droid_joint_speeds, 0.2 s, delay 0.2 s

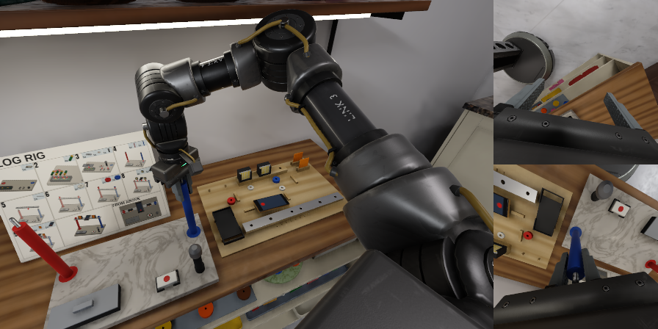R joints 114 21 -117 95 -70 21 142, 553 -184 194, 0 0 -100, -36 93 0, 23. L joints 144 64 -131 136 -81 21 93, 354 411 234, 0 0 -100, 89 46 0, 110. Torso joints 676. Base. Head -38 38. Camera 118 -53 624, 61 -49 -62, -62 -78 0

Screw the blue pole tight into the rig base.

[0.10, -0.04, -0.19, 0.04, 0.19, 0.07, -1.96, 0.65, 0.00, 0.00, 0.00, 0.00, 0.00, 0.00, 0.00, 0.00, -0.001, 0.000, 0.000, 0.00, 0.00, 0.00]
